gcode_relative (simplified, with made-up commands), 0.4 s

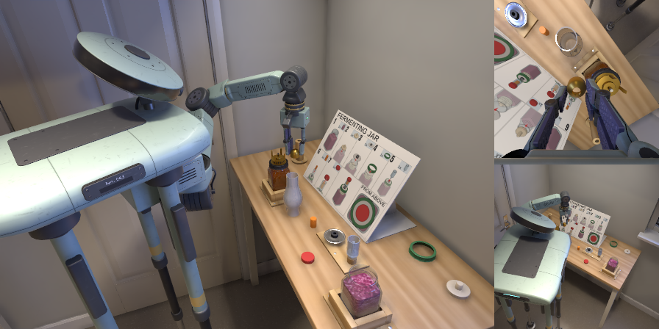R 602 -68 212, 0 -1 -100, -40 92 -1, 32. Base. Camera -134 -778 772, 51 69 -51, 77 -63 -9

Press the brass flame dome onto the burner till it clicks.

G91 G1 X-11.8 Y57.7 Z5.7 A-0.1 B-0.2 C10.2 S20.2
